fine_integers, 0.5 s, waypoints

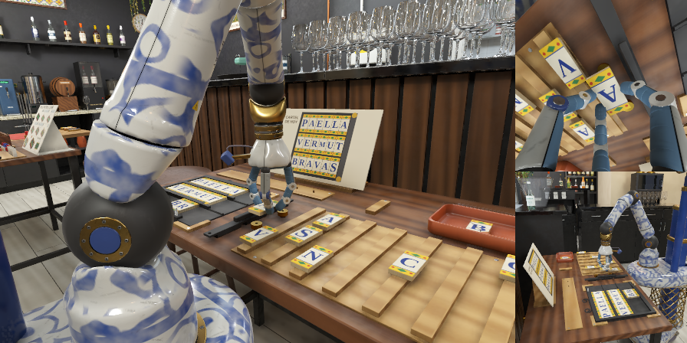R 417 103 43, 0 0 -100, 88 48 0, 32, tips 0 -16 147, 35 19 147, -14 7 147. Base. Camera -63 -344 291, 68 69 -25, 70 -71 -4
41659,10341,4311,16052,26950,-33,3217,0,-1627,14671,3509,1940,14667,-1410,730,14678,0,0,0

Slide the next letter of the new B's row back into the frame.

36768,21176,4245,15733,27149,-47,1711,0,-1384,14647,2314,1161,14321,-1028,1023,14599,-8,-11,-3
